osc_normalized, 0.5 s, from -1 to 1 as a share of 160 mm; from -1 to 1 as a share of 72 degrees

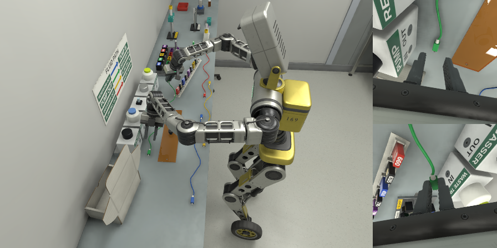R 596 -256 128, 43 -16 -89, 71 67 22, 13. L 566 171 86, 9 44 -90, -98 -14 -17, 32. Base. Camera 168 928 1047, 18 -66 -72, -97 -24 -3

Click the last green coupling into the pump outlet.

[0.016, 0.202, 0.092, -0.049, 0.038, 0.270, 1.00, 0.000, 0.000, 0.000, 0.000, 0.000, 0.000, 0.42, 0.000, 0.000, 0.000]
